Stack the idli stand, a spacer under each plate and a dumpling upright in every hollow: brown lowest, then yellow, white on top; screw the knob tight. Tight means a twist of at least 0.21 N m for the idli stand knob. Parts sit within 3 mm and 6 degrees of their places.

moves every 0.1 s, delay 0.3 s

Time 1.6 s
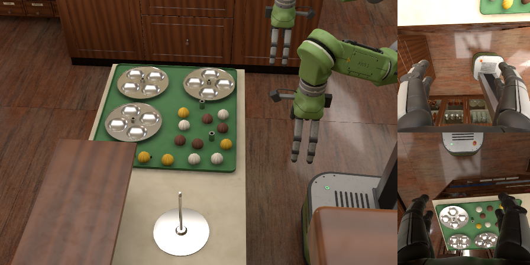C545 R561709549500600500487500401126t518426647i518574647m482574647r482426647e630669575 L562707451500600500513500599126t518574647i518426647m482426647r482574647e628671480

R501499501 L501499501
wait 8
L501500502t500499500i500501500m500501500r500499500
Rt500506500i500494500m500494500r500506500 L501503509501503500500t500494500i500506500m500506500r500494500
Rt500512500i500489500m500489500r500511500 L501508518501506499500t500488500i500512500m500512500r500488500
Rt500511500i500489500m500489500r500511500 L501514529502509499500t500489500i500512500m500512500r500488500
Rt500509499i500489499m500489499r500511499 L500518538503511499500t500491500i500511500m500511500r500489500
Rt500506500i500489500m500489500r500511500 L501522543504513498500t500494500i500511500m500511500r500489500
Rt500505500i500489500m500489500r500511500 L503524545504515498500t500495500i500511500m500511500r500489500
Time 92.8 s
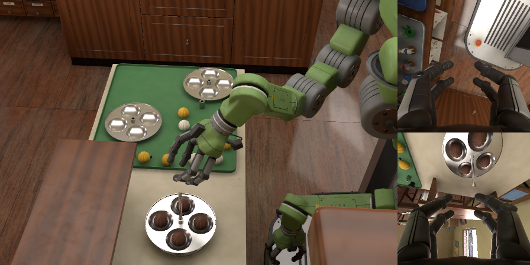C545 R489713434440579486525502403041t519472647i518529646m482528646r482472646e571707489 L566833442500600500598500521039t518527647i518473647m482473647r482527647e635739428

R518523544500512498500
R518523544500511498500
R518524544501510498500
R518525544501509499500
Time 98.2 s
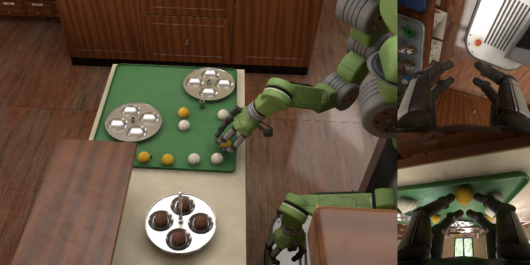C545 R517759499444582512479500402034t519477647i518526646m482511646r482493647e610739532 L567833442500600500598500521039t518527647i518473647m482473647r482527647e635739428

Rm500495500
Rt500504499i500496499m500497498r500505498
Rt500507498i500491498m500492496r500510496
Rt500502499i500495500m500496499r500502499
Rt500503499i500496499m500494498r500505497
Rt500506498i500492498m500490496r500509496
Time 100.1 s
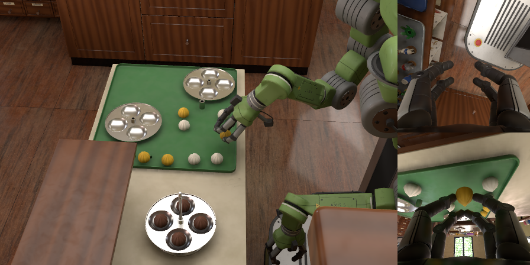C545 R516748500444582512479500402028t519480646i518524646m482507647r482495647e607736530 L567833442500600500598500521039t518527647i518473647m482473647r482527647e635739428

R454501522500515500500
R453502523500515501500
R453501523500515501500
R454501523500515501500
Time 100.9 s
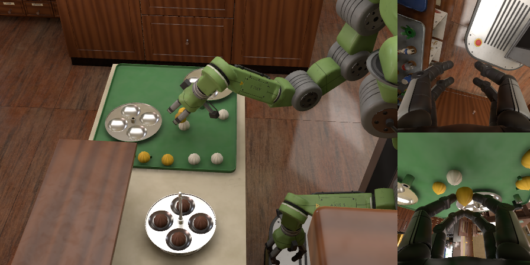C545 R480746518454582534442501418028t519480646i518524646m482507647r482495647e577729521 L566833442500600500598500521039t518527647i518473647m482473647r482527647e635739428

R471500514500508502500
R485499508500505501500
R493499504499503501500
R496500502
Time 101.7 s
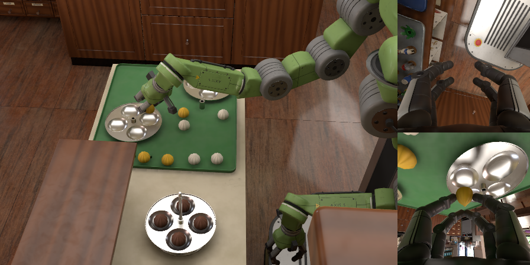C545 R457747530463582544424500435028t519480646i518524646m482507647r482495647e553717520 L567833442500600500598500521039t518527647i518473647m482473647r482527647e636739428

hold
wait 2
R502499500
hold
Rt500503499i500492498
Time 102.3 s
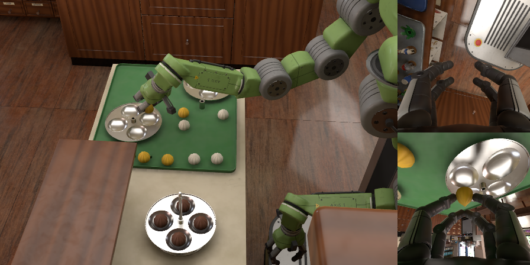C545 R457747530463582544424500435028t519480646i518524646m482507647r482495647e553716520 L566833442500600500598500521039t518527647i518473647m482473647r482527647e636739428

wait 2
R501508501
R501516501
R501519501
R501518500
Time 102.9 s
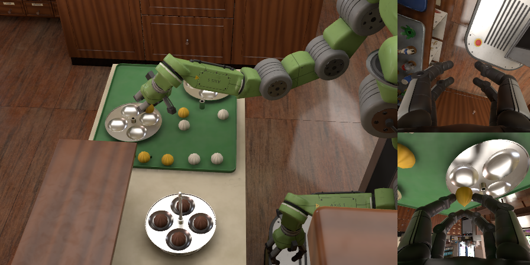C545 R457747530463582544424500435027t519480646i518523646m482507647r482495647e553717520 L566833442500600500598500521039t518527647i518473647m482473647r482527647e636739428

R501514500
R501509500i500495499m500493498r500507497
R501504500t500501500i500498500m500498499r500503499
Rt500499500i500501500m500501500r500499500
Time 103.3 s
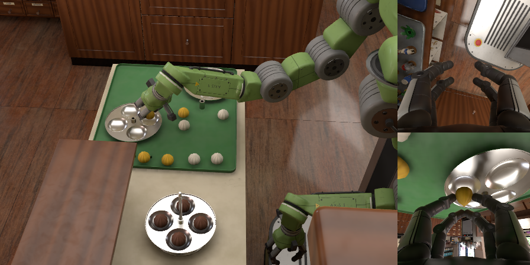C545 R457756530463582544424500435027t519480646i518523646m482507647r482495647e554720520 L566833442500600500598500521039t518527647i518473647m482473647r482527647e636739428

Rt500498500i500501500r500499500
Rt500498500i500502500m500502500r500498500
Rt500498500i500502500m500502500r500498500
Rt500494500i500506500m500508500r500492500
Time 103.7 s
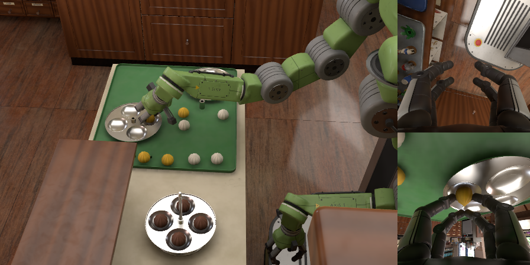C545 R457758530463582544424500435030t519479646i518524646m482508647r482494647e555720520 L566833442500600500598500521039t518527647i518473647m482473647r482527647e636739428

Ri500506500m500514499r500486499
Rt500497500i500504500m500515499r500483499
Ri500500501m500511500r500487500
Rt500498501i500497500
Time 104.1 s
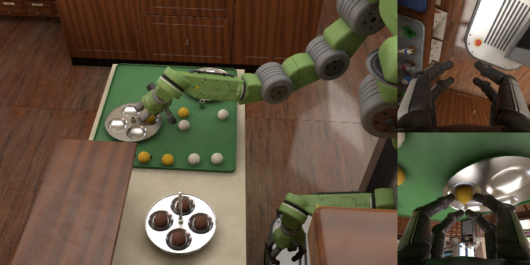C545 R457758530463582544424500435037t519475646i518528646m482513647r482490647e555720520 L566833442500600500598500521039t518527647i518473647m482473647r482527647e636739428

Ri500496500
Rt500501501i500496500
Rt500503500i500495499m500495499r500505499
Rt500506499i500492498m500491498r500509498
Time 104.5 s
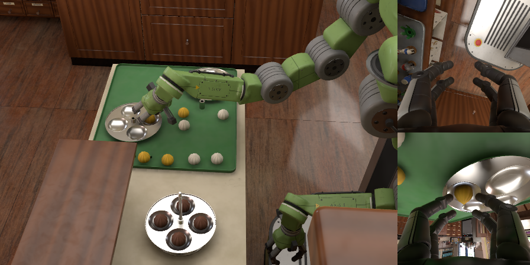C545 R457758530463582544424500435038t519473646i518527647m482525647r482475647e555720520 L566833442500600500598500521039t518527647i518473647m482473647r482527647e636739428

R501498501t500497500i500503500m500503500r500496500
R501491501m500507501
R501484501i500506501m500508501
R502478500
R505475501
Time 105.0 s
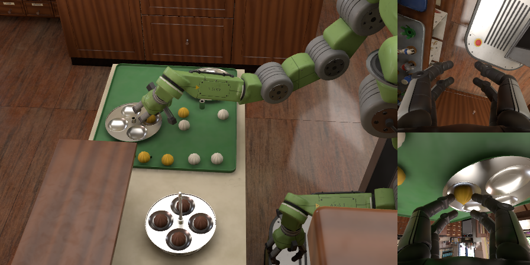C545 R457758530463582544424500435030t519476646i518523646m482520645r482480646e555720520 L566833442500600500598500521039t518527647i518473647m482473647r482527647e635739428

R513479504e507496502 Le500501500
R522487507
R533496510
R540502512
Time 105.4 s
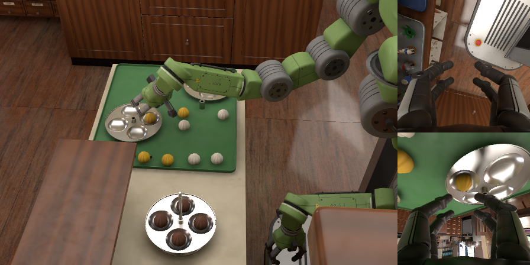C545 R458749530462582544424500435041t519472647i518528647m482528647r482472647e554718520 L566833442500600500598500521039t518527647i518473647m482473647r482527647e636739428

R541505513
R537505512
R526503508
R515502505
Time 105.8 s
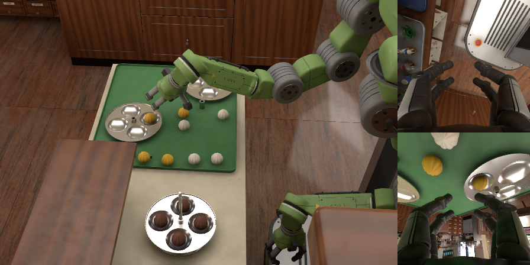C545 R471746534462582543425499434041t519472647i518528647m482528647r482472647e565723523 L566833442500600500598500521039t518527647i518473647m482473647r482527647e636739428

R508502503
R505501502
R504500501
hold
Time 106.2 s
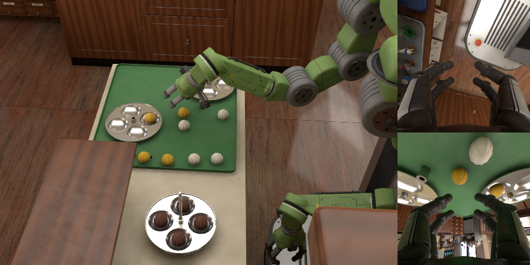C545 R483748537462582543424499435041t519472647i518528647m482528647r482472647e575728525 L567833442500600500598500521039t518527647i518473647m482473647r482527647e636739428

hold
hold
R502507500
R502515499
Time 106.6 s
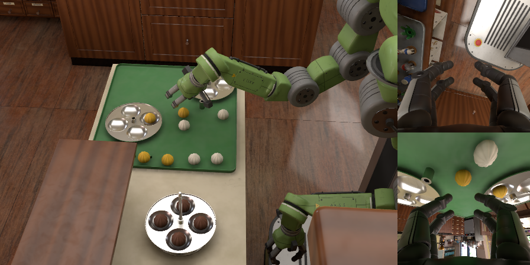C545 R484748538462582544424500435041t519472647i518528647m482528647r482472647e576729526 L566833442500600500598500521039t518527647i518473647m482473647r482527647e635739428

R502518499
R502517500
R502515500
R501513500
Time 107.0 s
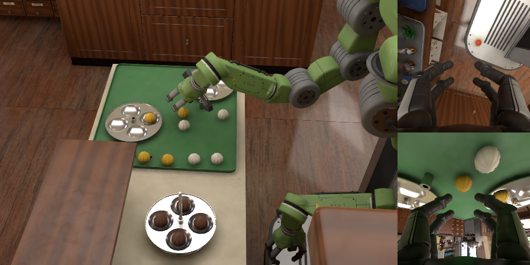C545 R485753538463582544424500435041t519472647i518528647m482528647r482472647e577730526 L566833442500600500598500521039t518527647i518473647m482473647r482527647e636739428

R501507500
hold
hold
Rt500503500i500497500m500497500r500503500
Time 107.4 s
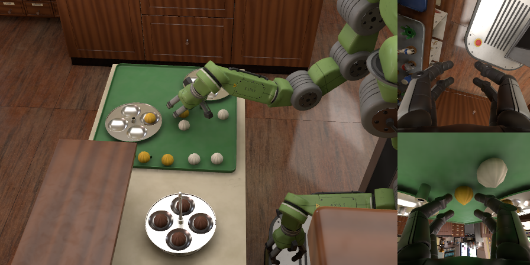C545 R485759538463582544424500435041t519472647i518528647m482528647r482472647e579733526 L566833442500600500598500521039t518527647i518473647m482473647r482527647e636739428

Rt500505500i500495500m500495500r500505500
Rt500505500r500505500
Rt500505500i500495500m500495500r500505500
Rt500501500i500499500m500495500r500505500
Rm500495500r500505500
Rt500499500m500495500r500505500
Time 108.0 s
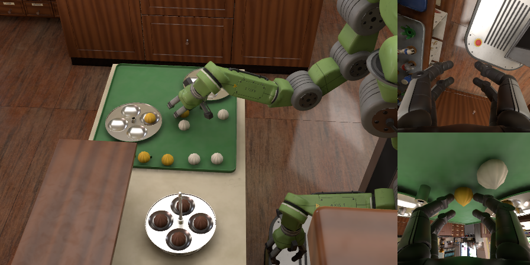C545 R485759538463582544424500435034t519476647i518525647m482525647r482476647e579733526 L566833442500600500598500521039t518527647i518473647m482473647r482527647e636739428

Rm500495500r500505500
Rm500495500r500505500
Rm500495500r500505500
Rm500495500r500505500
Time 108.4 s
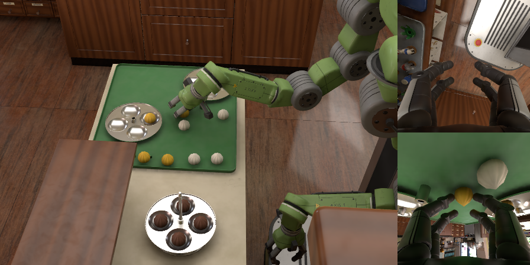C545 R485759537463582544424500435033t519476647i518525647m482519647r482481647e579733526 L566833442500600500598500521039t518527647i518473647m482473647r482527647e636739428

Rm500495500r500505500
Rm500495500r500505500
Rm500495500r500505500
Rm500495500r500505500
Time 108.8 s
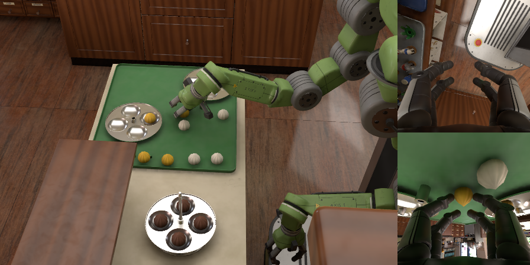C545 R485759537463582544424500435034t519475647i518525647m482513647r482487647e579733526 L566833442500600500598500521039t518527647i518473647m482473647r482527647e636739428

Rm500495500r500505500
Rt500504499i500495499m500496498r500504498
Rt500507498i500490497m500493496r500507496
Rt500507498
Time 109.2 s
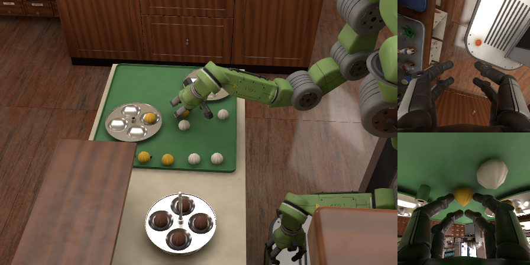C545 R485759537463582544424500435034t519475647i518525647m482508647r482492647e579733526 L566833442500600500598500521039t518527647i518473647m482473647r482527647e636739428

Rt500507498i500490497m500493496r500508496
Ri500491498m500493497r500507497
hold
hold
R501490500
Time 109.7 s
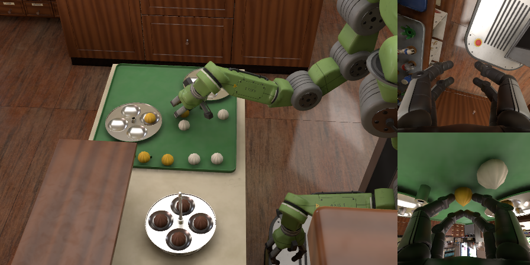C545 R485759538463582544424500435029t519477646i518522646m482506646r482494646e579733526 L566833442500600500598500521039t518527647i518473647m482473647r482527647e636739428

R500481500
R500475500
R498473501
R488477500
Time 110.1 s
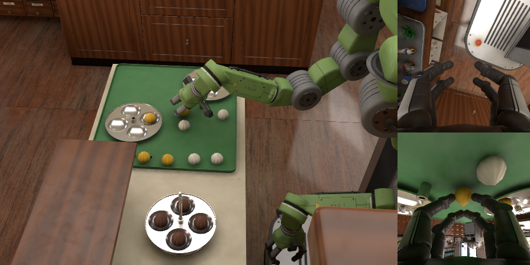C545 R485756537462582544424500435028t519478646i518522646m482506646r482494646e579733526 L566833442500600500598500521039t518527647i518473647m482473647r482527647e636739428

R476483500
R463492501
R454500501
R450502500
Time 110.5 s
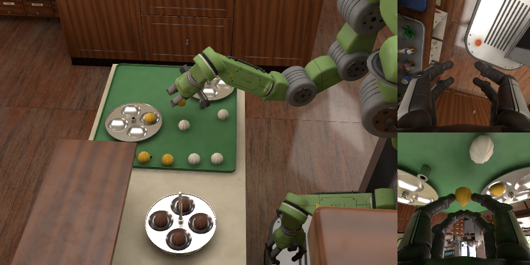C545 R481746538463582544424500435028t519478646i518521646m482506646r482494646e574728525 L567833442500600500598500521039t518527647i518473647m482473647r482527647e636739428

R451502500
R452501500
R457501500
R470501500
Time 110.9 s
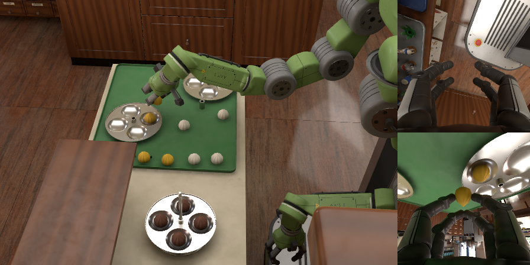C545 R460746538464582544424501435027t519478646i518521646m482506646r482494646e558720524 L566833442500600500598500521039t518527647i518473647m482473647r482527647e636739428

R483501501
R491500501
R495499500
R497499500
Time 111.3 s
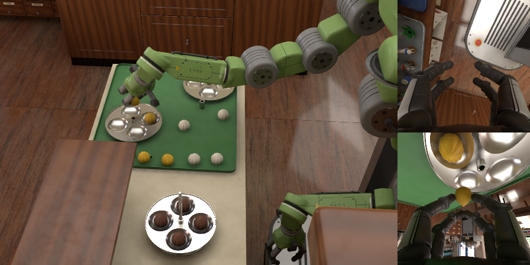C545 R444747538464582544424501435027t519478646i518521646m482506646r482494646e543708523 L566833442500600500598500521039t518527647i518473647m482473647r482527647e636739428

R499500500
hold
hold
R501499500
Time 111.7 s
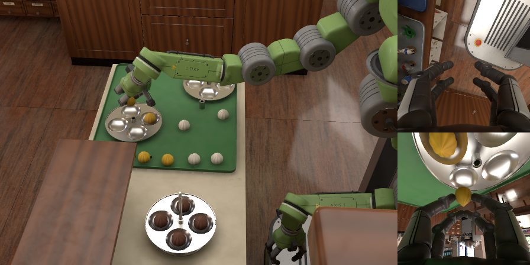C545 R441747539463582544424500435027t519478646i518521646m482506646r482494646e541705523 L567833442500600500598500521039t518527647i518473647m482473647r482527647e636739428

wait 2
R500507500
R500516501
R501519501
R501518501
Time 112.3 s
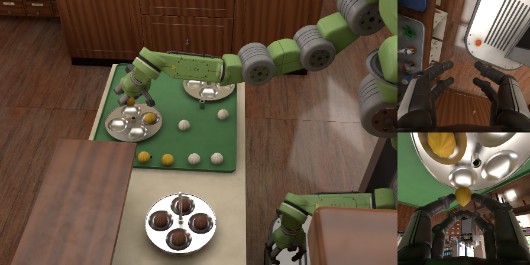C545 R441748538462582544424500435027t519478646i518521646m482506646r482494646e541705523 L566833442500600500598500521039t518527647i518473647m482473647r482527647e636739428

R501514500
R502509500t500504499i500495499m500495498r500505498
R501504500t500501499i500498499m500498499r500502499
Rt500499500i500501500m500501500r500499500
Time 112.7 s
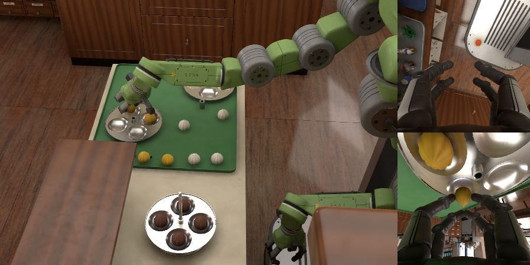C545 R441757539463582544424500435027t519478646i518521646m482506646r482494646e541707523 L566833442500600500598500521039t518527647i518473647m482473647r482527647e636739428

Rt500499500i500501500m500501500r500499500
Rt500498500i500502500m500502500r500498500
Rt500498500i500502500m500502500r500498500
Rt500494500i500506500m500508500r500493500
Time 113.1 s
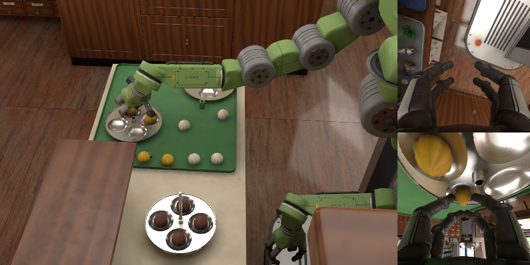C545 R441758538463582544424500435030t519477646i518523646m482507646r482493646e541707523 L566833442500600500598500521039t518527647i518473647m482473647r482527647e636739428

Rt500496500i500505500m500514500r500486500
Rt500498500i500502500m500515500r500484500
Rt500501500
Ri500499500
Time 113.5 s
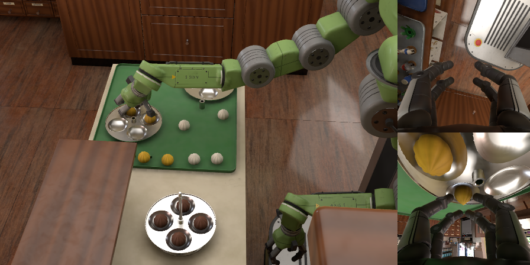C545 R441758538463582544424500435038t519473646i518526646m482512646r482489646e541707523 L566833442500600500598500521039t518527647i518473647m482473647r482527647e636739428

Ri500498500
Rt500502500i500496500m500497500r500503500
Rt500505499i500492498m500492498r500509498
Rt500505499
R502497500t500497501i500505501m500507501r500494501
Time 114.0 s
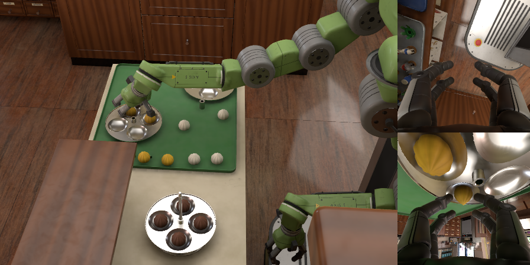C545 R441758538463582544424500435038t519473646i518526646m482525646r482475646e541707523 L566833442500600500598500521039t518527647i518473647m482473647r482527647e636739428

R502489500t500495501i500508502
R501480500t500495501
R503474498t500498500i500503500
R506473493r500498500
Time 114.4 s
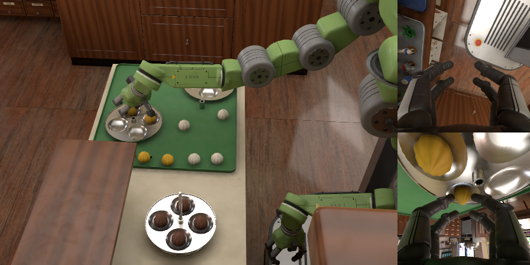C545 R441758538463582544424500435030t519476646i518522645m482519645r482481645e541708523 L566833442500600500598500521039t518527647i518473647m482473647r482527647e636739428

R513481482500504500500
R519491472500507500500
R525498462500509499500
R529502456500510499500
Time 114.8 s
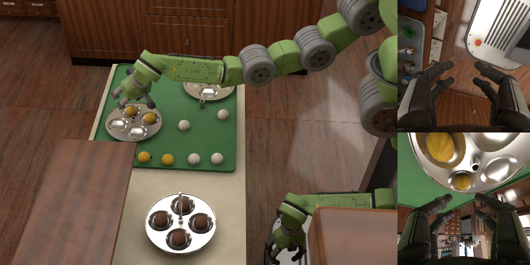C545 R443746536462582544424500435041t519471647i518529647m482528647r482472647e542706520 L566833442500600500598500521039t518527647i518473647m482473647r482527647e636739428

R530503454500511500500e510496475 Le499501500
R530503455500511500500
R530503455500510499500
R530503455500510499500
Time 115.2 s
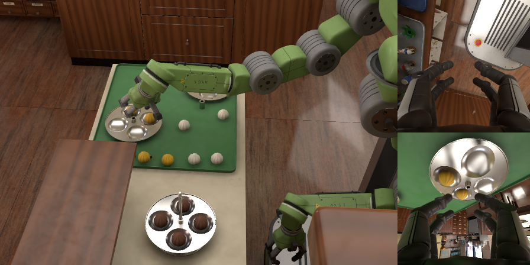C545 R454746519469582548416500446041t519471647i518529647m482529647r482471647e546707511 L566833442500600500598500521039t518527647i518473647m482473647r482527647e636740428

R529503457500510500500
R527502460500509500500
R520501472500507499500
R512501484500504499500
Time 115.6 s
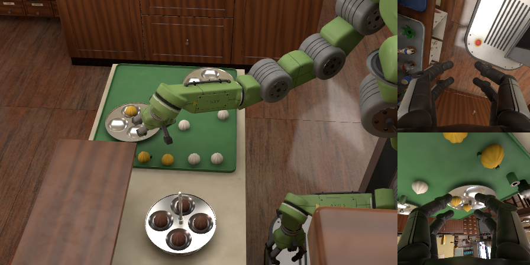C545 R466747499477582552409500460041t519471647i518529647m482529647r482471647e550704500 L566833442500600500598500521039t518527647i518473647m482473647r482527647e636740428

R506500492
R505500496499501500500
R504499498
R502499499
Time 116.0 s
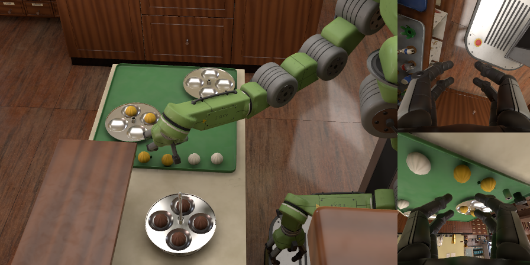C545 R473748488481582555405500467041t519471647i518529647m482529647r482471647e550702495 L566833442500600500598500521039t518527647i518473647m482473647r482527647e636740428

hold
hold
R501499501
hold
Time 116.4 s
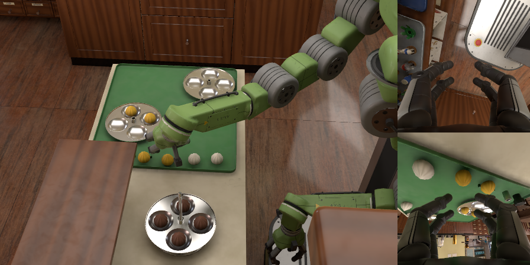C545 R474748486482582554405500468041t519471647i518529647m482529647r482471647e550701494 L566833442500600500598500521039t518527647i518473647m482473647r482527647e636740428

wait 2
R501507501500501500500
R501515500
R501517500
R502516500
R502515501
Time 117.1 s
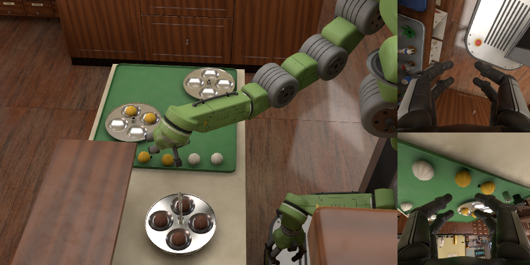C545 R474750486482582554405500469041t519471647i518529647m482529647r482471647e550701494 L566833442500600500598500521039t518527647i518473647m482473647r482527647e636740428

R501513501
R501507501
hold
hold
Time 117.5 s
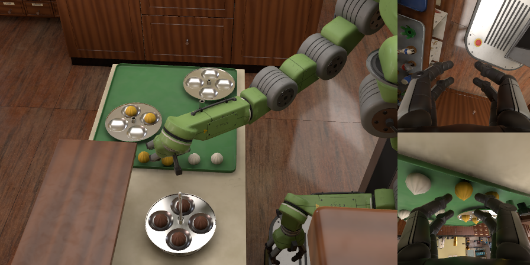C545 R474757486483582555405500469041t519471647i518529647m482529647r482471647e550704494 L566833442500600500598500521039t518527647i518473647m482473647r482527647e636740428

R501499501t500503500i500497500m500497500r500503500
Rt500505500i500495500m500495500r500505500
Rt500505500i500495500m500495500r500505500
Rt500505500i500495500m500495500r500505500
